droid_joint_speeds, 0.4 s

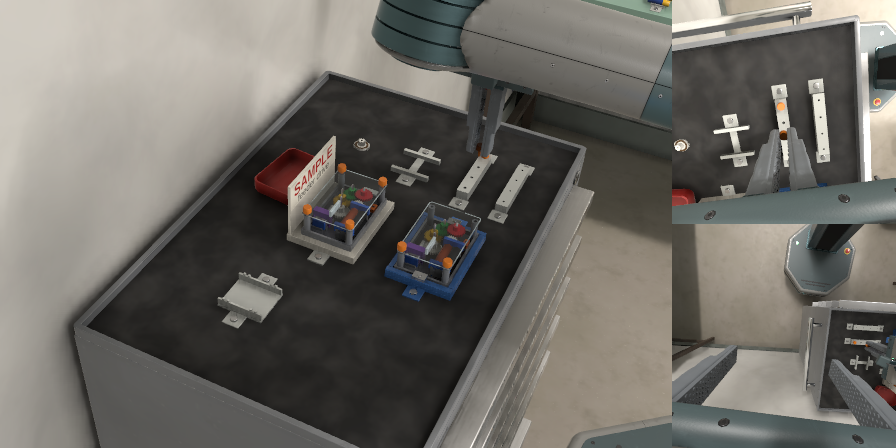R joints -41 137 78 106 -50 101 -116, 472 -226 416, 0 0 -100, 0 100 0, 128. L joints 105 29 -113 120 -86 70 3, 501 102 65, 1 0 -100, -100 -8 -1, 10. Torso joints 790. Base. Camera 122 1153 858, 38 -65 -66, -85 -53 3

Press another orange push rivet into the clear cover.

[0.00, 0.00, 0.00, -0.01, 0.00, 0.00, -0.01, 0.00, 0.14, 0.59, -0.08, 0.11, 0.04, 0.13, -0.49, 1.00, -0.002, 0.000, 0.000, 0.000]
